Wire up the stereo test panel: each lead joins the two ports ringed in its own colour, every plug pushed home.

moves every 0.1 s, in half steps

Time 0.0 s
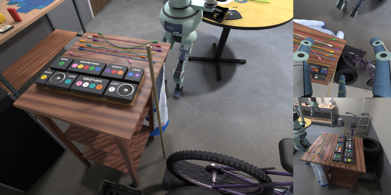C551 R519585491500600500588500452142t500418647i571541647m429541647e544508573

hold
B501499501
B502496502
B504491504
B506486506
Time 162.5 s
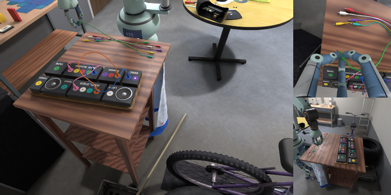C551 R397615473503600497584496445007t500488644i510505646m490505645e450515533

R468474432482504471500
R463490416484504473500
R462506405485504477500t500504498i479495488m521495488
R462516401485504481500
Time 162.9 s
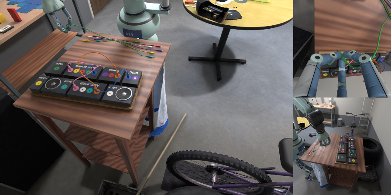C551 R390614454522596486579474445007t500488644i510505646m490505645e437524523

R460524403487504481500
R462530403487504481500
R464538408485504481500
R465544414485502481500
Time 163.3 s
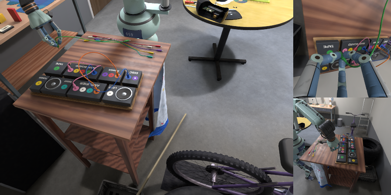C551 R382620433536590476573457446007t500488644i510505646m490505645e422542509

R467550424487504481500t500503499
R472556438487504481500i478495487
R480554459487504483500m521495487
R489548477489504487500
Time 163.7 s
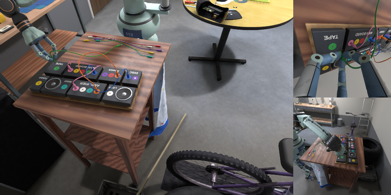C551 R377632421547582468565443449007t500488644i510505646m490505645e411566501

R495532490493502492500
R498516498496502496500t500503499i478496487m521496488
R498504500
Rt500502499
hold
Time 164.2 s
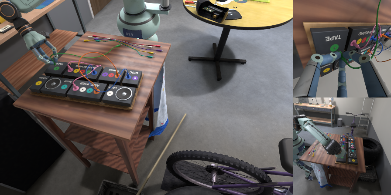C551 R376635420549580465563440450007t500488644i510505646m490505645e408570501

hold
R498508502496502498500
R496514506492504498500
R496514504494504500500
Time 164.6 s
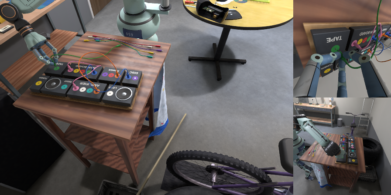C551 R376636421549579462562438451007t500488644i510505646m490505645e408569502

R498508498m521497488
R500510496t500501500
R502510500
R500506502
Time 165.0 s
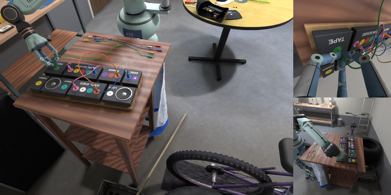C551 R376638421548578461561438451007t500488644i510506646m490506645e408569502

R500504500
hold
hold
hold
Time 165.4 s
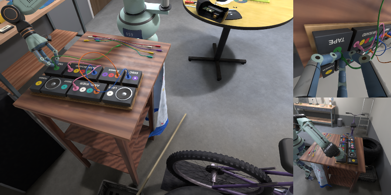C551 R376638421548578461561438451007t500488644i510506646m490506645e408569502

R500508500t500504498i472492481m527492482
R500512498t500512493i465486470m535486471
R500514498t500513493i464485468m536486469
R500514498i464486468
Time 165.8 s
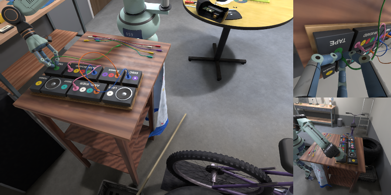C551 R376639421548578461561438451006t500490643i509506645m491506645e408569502

R502516500t500511494i466487471m535487471
R502518500m534487472
R502522498t500510495m534487472
R502524498
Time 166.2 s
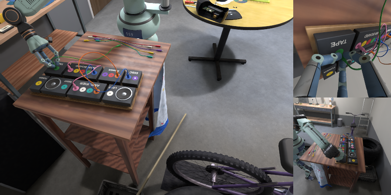C551 R376641421548578461561438452005t500491642i509507645m491507645e408570502

Rt500509495i465487471
hold
Rt500508496
hold
Rt500506497i472489480m528489480
R500508500t500502499i489496495m511496495
R500502500t500499500i501500500m499500500
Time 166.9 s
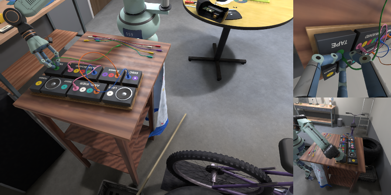C551 R375641421548578461561438451007t500491643i510507646m490508646e408570502

R500502500t500497500i502501500m498501500
R500498500t500496500i502501499m498501499
R500476504506510498500t500497500
R500450508512520499500t500499500i501501500
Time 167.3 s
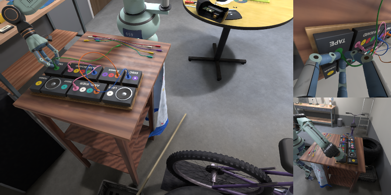C551 R375639421548579461560439448013t500487643i512508645m487509645e408568502

R509428519520532499500i502501500m498501500
R522418529526540500500t500497502i503501501m497501501
R539426542530546500500t500495503i504501501m496501501
R549442549530544498500t500494503m497501501
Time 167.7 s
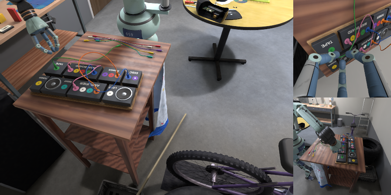C551 R381622429536586464537452420020t500483645i516510646m484510646e418547508

R546466539518526499500t500496502
R534484526
R517496513502500498500t500499501m499500501
hold
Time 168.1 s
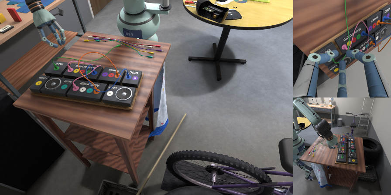C551 R387618434534588466530456415023t500480647i517510646m483510647e426536513

Rt500499500
R498500500500500500500
R500500500502502500500t500501499m501499499
R504498502508514500500t500505498i496497498m506496497
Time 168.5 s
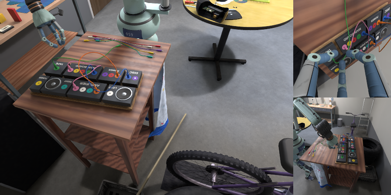C551 R387618434533588466529456415024t500480646i517510646m483510647e426537513

R512498507516526499500t500499500i501500500m501499499
R527500516524538499500t500504498i494496497m507496497
R544506527530548498500t500509496i488493494m512493494
R560512540532550498500t500514494i483490490m517490490
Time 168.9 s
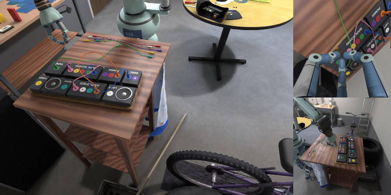C551 R395619439525594475498475403003t500488643i508504642m493504642e432531515

R571518548532550498500t500510496i488493493m512493493
R579522553530548498500t500491505i509506506m490507506
R583526555530546498500
R581526553530544498500
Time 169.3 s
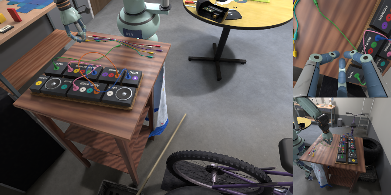C551 R410624449520597487467494406012t500484646i512506645m489507645e443523520

R579528553528542498500
R577532553528542498500
R579536553528544498500i501501500
R575538549528546498500
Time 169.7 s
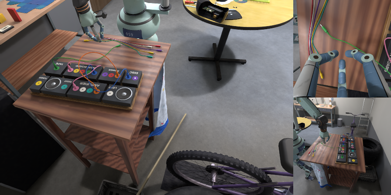C551 R430632463520598503435515426021t500481647i516509647m485509647e450520523

R569540546530546498500
R558538540526538498500
R548538531518530497500
R533538522510518499500
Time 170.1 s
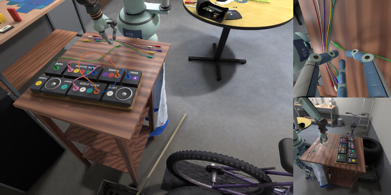C551 R442641471523596513418527449021t500481647i516509646m485509647e453520521

R517534513
R508520504
hold
R500500500500500500500
hold
R500500500
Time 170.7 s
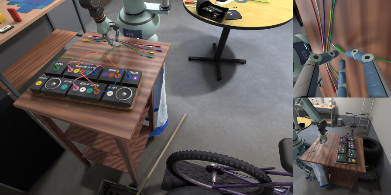C551 R444644472523596514418527450021t500481647i516509647m485509647e453521519

R510508507
R517516513500502500500
R513520513
R506520504
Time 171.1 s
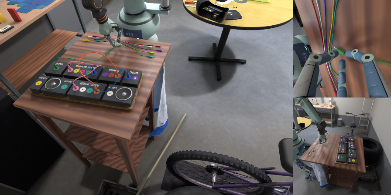C551 R446647474523596514417527451021t500481647i516509647m485509647e453521519

R502520502502502498500
R500520500
R502512502500500500500
R506504504
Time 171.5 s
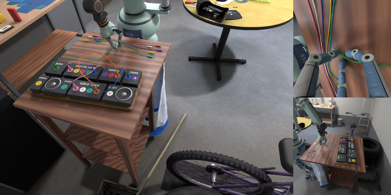C551 R446651474524596514417528452021t500481647i516509646m485509647e452523516

R508504504m499500500
R508504504t500499500
R506504504
Rt500498501
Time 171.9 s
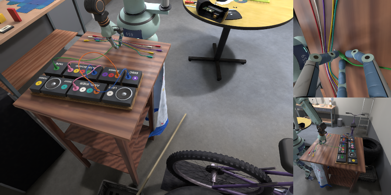C551 R448651475524596514417528452019t500483646i515509646m485509646e453523517

hold
Ri501500501
Rm498501501
Rt500498502
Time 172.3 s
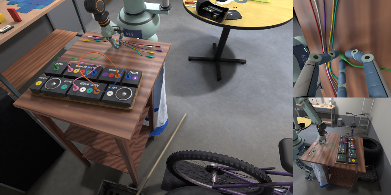C551 R448651475524596514417528452020t500482646i515509646m485509646e453523517

Rt500498501i497498501m503498501
R504504502i496498500m504498500
R508504504t500499500i496497500m505497500
R508504504i495497500m505497500
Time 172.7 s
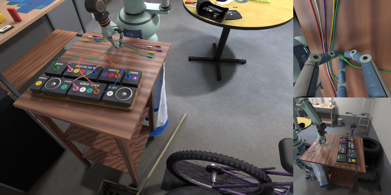C551 R448651475524596514417528452015t500481647i512507647m488507647e453522517

R506504504t500501500i499499500m501500500
R506502504t500505498i495498497m505498497
Rt500507497i493497495m507497495
R502494502i493496496m507496496
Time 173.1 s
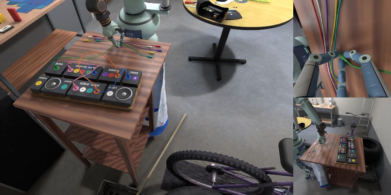C551 R449651476524596514417528452013t500483646i511507646m489506646e453522517

R500482500t500505498
R500466500t500503499
R502458500i493498497m507498497
R500472500t500501500
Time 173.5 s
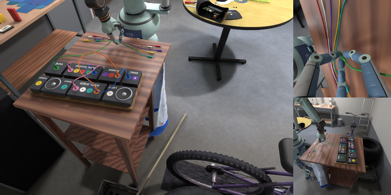C551 R449645476524596514417528452010t500485645i511505646m489505646e455519521

Ri492498497
R500500500500500500500
Ri492499496m508499496
hold
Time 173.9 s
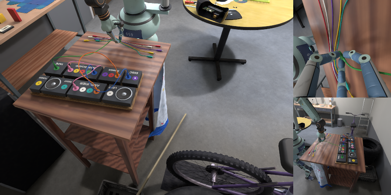C551 R449644476524596514417528452010t500485645i511505646m489505646e455519522

R500496500498498500500t500502499i491498496m509499496
R500480498492488502500t500503499i490498496m510498496
R498462494486478503500
R495448484482472505500i490497495m510498495
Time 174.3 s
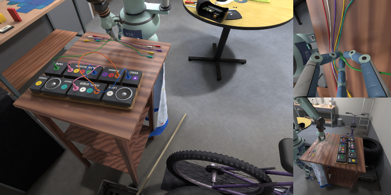C551 R449639475522597510421524443009t500486645i511506646m489505646e457516527

R490440473478466505500
R484438461474462504500
R479442453474460504500i489497494
R475448442476460505500t500501499
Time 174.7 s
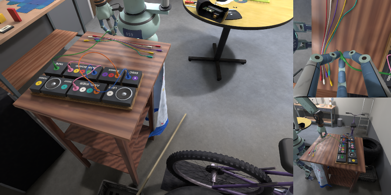C551 R446627468517599499437510423009t500486645i511506646m489505646e460513535

R470452434474462504500i490498495m511498495
R466458428474462504500
R465462424474462504500
R463470420474460504500i489498495
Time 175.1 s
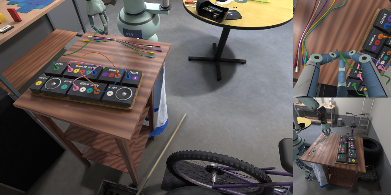C551 R439616451516597483466489406009t500486645i510506646m489505646e458514532

R463478418472460506500t500501500
R461486419472460506500
R461494421472462504500
R463504424472462504500
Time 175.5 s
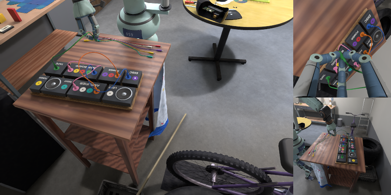C551 R430612433520593469497469405009t500486645i510506646m489505646e452519524

R464512428472462504500
R466524434472460506500
R470534440472460506500
R475544450474462504500
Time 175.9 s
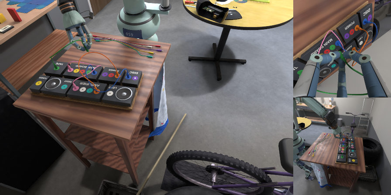C551 R423616419526587459522453414009t500486645i510506646m489505646e445527513

R480550463476464505500
R485554475476468505500m511499495
R489552485480472503500
R494546494484478503500t500501500i489499495
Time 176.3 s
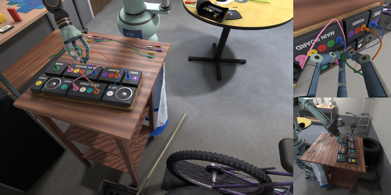C551 R419628411537580452546440435009t500486645i510506646m490506646e438536506

R498538498488484503500t500500501
R500522500492490502500t500499500
Rt500500499
hold
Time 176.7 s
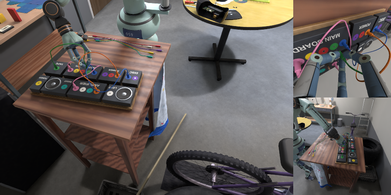C551 R419633411540577450552437443010t500485645i510506646m490506646e435539504

hold
Rt500500501
hold
hold
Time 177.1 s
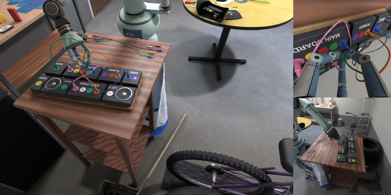C551 R419633411540577450552437443010t500485645i510506646m490506646e435539504

hold
hold
hold
hold
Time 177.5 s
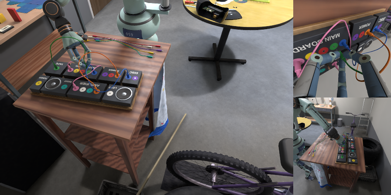C551 R419633411539577450552437443010t500485646i510506646m490506646e435539504

R498510502498502498500
R496520504494502496500
R496520502
R498514498498500498500
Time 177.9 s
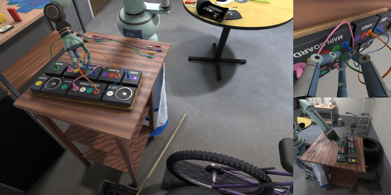C551 R418636411540575448550434444010t500485646i510506646m490506646e434540503

R502510498t500505498i491495496m509495496
R502510500
hold
R500504500t500504498i490495495m510495495
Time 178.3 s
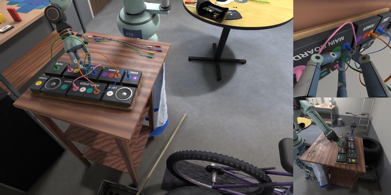C551 R419638411541575448550434444009t500487645i511506646m489505646e434541503

hold
hold
Rt500504498
hold
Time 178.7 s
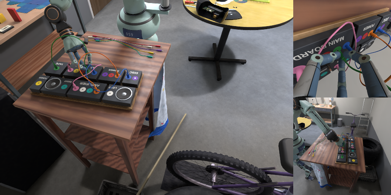C551 R418638411541575448550434444008t500487645i511506646m489505646e434541503

hold
hold
hold
R500510500
R500514500
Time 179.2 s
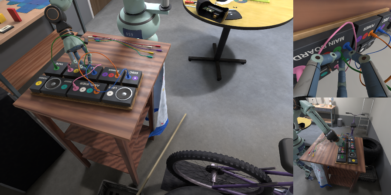C551 R418638411541575448550434444008t500488644i511506646m489505646e433541502

R502512498
R502508498
hold
hold
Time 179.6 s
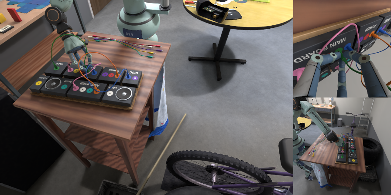C551 R418639411541575448550434444008t500488644i510506646m489505646e433542502

hold
hold
hold
R502510498500500498500
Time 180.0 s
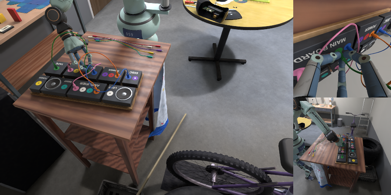C551 R418639411541575448550434444008t500488644i510506646m490505646e433542502

R502516498t500509496i482490489m518491489
R502518500t500518490i472484479m528485479
R502520498t500520487i468481472m532482472
Rm532481472
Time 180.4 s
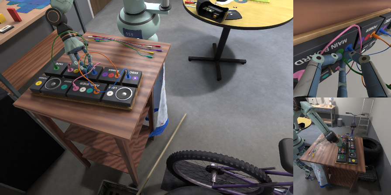C551 R418641411541574447549433444005t500492642i509507646m490507646e433543502

Rt500518488
R504516498
hold
Rt500519487i467479469m534479469
R504518498t500520486i466478467m535479467
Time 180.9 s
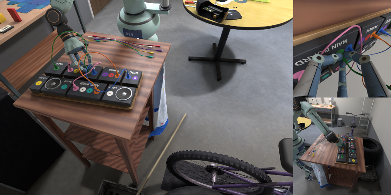C551 R418641411541574447549433444005t500493642i509508646m490507646e433543502

R502520498
hold
hold
hold
R504508498t500517489i468479471m533480471
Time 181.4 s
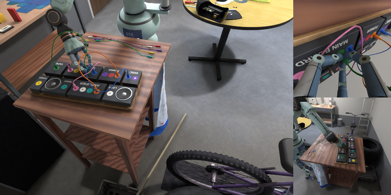C551 R418641411541574447549433444004t500494641i509508646m490507646e432543502

R504500498t500506497i481486486m520487486
R504498498t500494504i499497498m502498498
R504500498502500502500t500490505i505501501m496503501
R504498498511500509500t500490505i505502501m495504501
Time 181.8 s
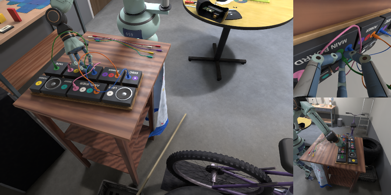C551 R418640411541575448549434444008t500490643i511507646m489506646e433542502

R504492496521500515500t500491504i505502501
R502488496525500520500i502501500m498501500
R502486496527498522500t500495502
R502486496527500522500t500501500m501499500
